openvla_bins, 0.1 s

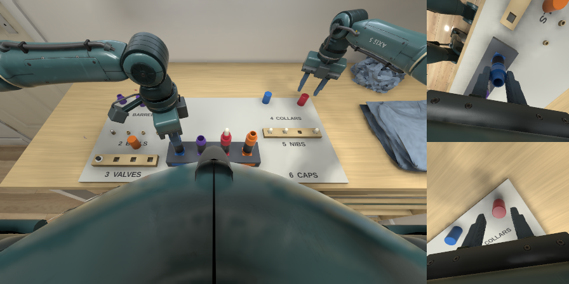R 349 -193 601, 0 54 84, 90 36 -23, 46. L -101 -15 431, 1 54 84, -29 -81 52, 28. Base. Head 0 57. Camera 480, 0 -54 -84

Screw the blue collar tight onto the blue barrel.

128 128 128 128 128 128 106 128 128 128 128 128 128 103 128 128 128 128 128
